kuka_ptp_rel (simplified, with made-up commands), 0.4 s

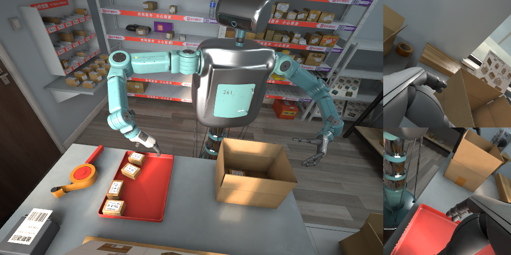R joints 90 93 -113 101 117 -63 -68, 275 -448 148, -25 -8 -97, 38 91 -17, 94, tips 15 -8 124, 21 101 126, 4 102 125. L joints 7 66 -22 103 129 -39 17, 413 238 228, -14 -96 -26, -96 6 27, 96, tips 15 12 123, 21 -106 124, 4 -106 126. Torso joints 460. Base. Camera 864 -359 797, -74 15 -66, 14 99 6

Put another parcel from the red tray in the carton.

R: PTP_REL {A1 -5.06, A2 -0.62, A3 -3.55, A4 -15.33, A5 9.33, A6 -2.57, A7 -16.75}
R: GRIP(94.3)
L: PTP_REL {A1 -0.03, A2 -0.01, A3 0.04, A4 -0.05, A5 0.05, A6 -0.05, A7 -0.06}
